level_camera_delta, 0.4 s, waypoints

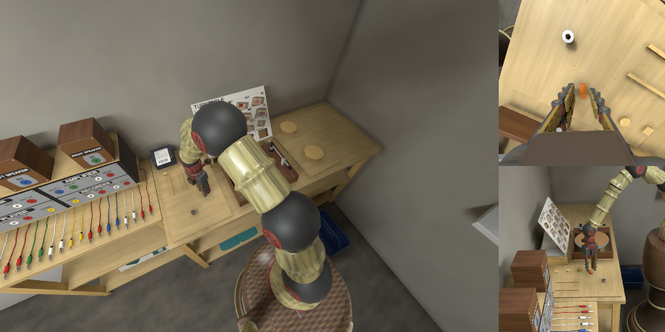R -239 846 465, 0 100 0, -85 0 52, 31. Base. Camera 899, 0 80 59, 100 0 0

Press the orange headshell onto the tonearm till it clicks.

R500514502500500499500 B501499500
